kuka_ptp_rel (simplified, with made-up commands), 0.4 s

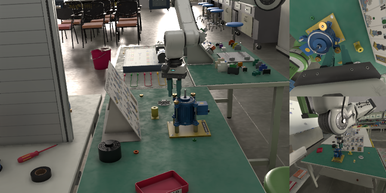R joints 32 102 -125 127 78 -55 -157, 737 104 887, 0 0 -100, 95 -31 0, 25. Torso joints 450. Base. Camera 866 1382 1369, 0 -93 -36, -100 2 -5

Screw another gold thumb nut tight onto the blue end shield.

GRIP(11.5)
